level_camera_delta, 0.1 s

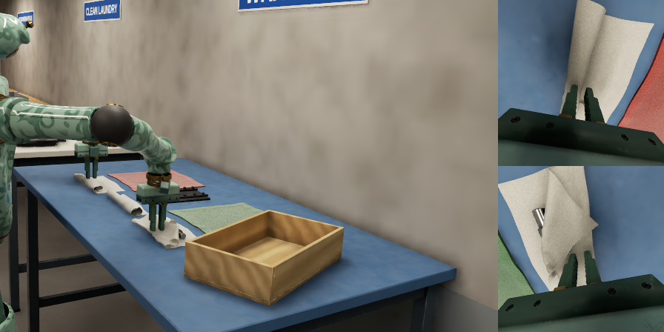R -229 475 1441, -1 100 0, -84 -1 -54, 14. L -558 458 1941, 1 100 0, 84 -1 54, 14. Base. Camera 496, 1 20 98, 100 -6 0

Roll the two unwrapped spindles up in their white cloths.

R500483501 L500504500500500500499 B500500500
